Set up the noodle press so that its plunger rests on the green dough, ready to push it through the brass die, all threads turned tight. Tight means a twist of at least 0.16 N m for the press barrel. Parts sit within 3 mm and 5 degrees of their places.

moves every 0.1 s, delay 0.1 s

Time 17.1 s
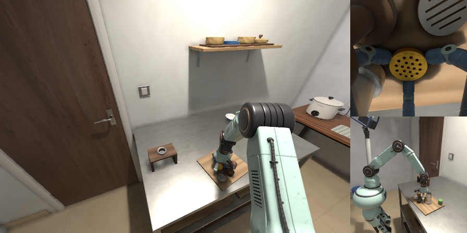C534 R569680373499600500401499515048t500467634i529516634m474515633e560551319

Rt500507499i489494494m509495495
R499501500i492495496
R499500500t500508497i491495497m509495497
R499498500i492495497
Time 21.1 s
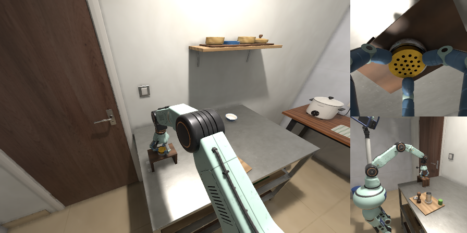C534 R478654384499600501430499571043t500467634i525514633m476513632e516555314

R500501500t500504499i497497498m504496498
Rt500500499i499500500m501500500
R500500500t500498503i502501500m498501500
Rt500496505i504502501m496502500
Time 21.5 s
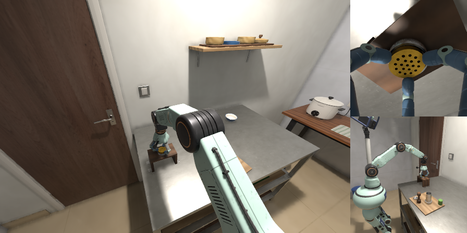C534 R478654384499600501430499571044t500466635i525514633m476513632e516555314

Rt500496505i504502502m496502501
Rt500495505m497502501
Rt500496502
Rt500494502
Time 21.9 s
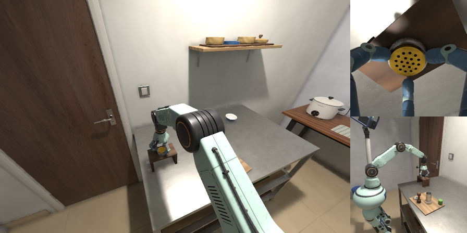C534 R478653385499600501430499571050t500465638i529516635m473515633e516555314

Rt500496499i502501501m498501501
Rt500503496i502502502m497502503
Rt500504498
Rm498502502
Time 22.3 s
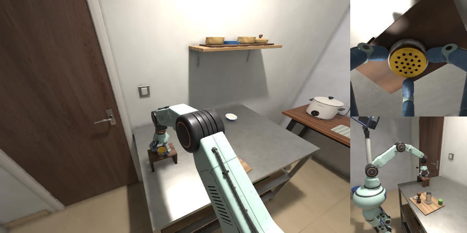C534 R478654384499600501430499571055t500463637i531517636m470516635e516555314

hold
R500499500
R500495500
R500490500
R500486500
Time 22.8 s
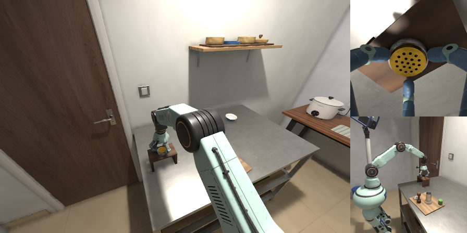C534 R478652384499600501430499571056t500464637i531518637m469518636e516554314

R500483500
R500485500
R500493500
hold
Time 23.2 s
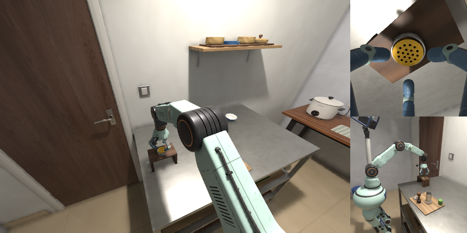C534 R478646384499600501430499571056t500464637i531518637m469518636e517552312

R500500500
hold
Rt500498501i502501501m498501502
Rt500488507i510506507m490506508
Rt500474510i525514511m475514511
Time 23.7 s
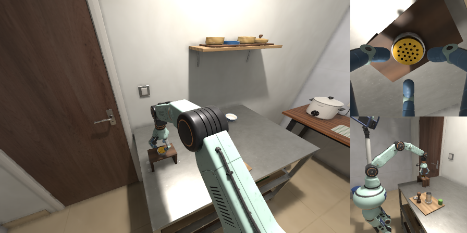C534 R478646384499600501430499571056t500464638i531518637m469518637e517552312

Rt500463508i532518508m468518508
Rt500468502i528516502m472516502
Rt500481499i517510499m483510499
Rt500492499
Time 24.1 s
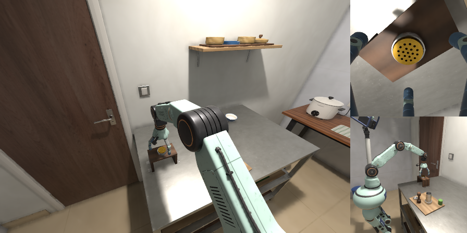C534 R478646384499600501430499571131t500426648i563537648m436536648e517552312

Rt500496499
Rt500499500
hold
R503496501500502500500t500513500i489494500m511494500
